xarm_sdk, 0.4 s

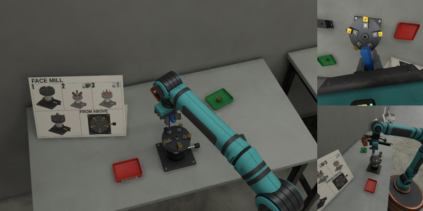R 441 383 1109, 0 -1 -100, -64 77 -1, 15. Camera -487 310 2374, 62 8 -78, 10 -99 -2
arm.set_servo_cartesian([441.0, 383.3, 1108.7, -179.6, 0.0, -140.0])
arm.set_gripper_position(118)

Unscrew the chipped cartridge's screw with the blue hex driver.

arm.set_servo_cartesian([440.4, 383.5, 1107.3, -180.2, 0.2, -81.9])
arm.set_gripper_position(3)
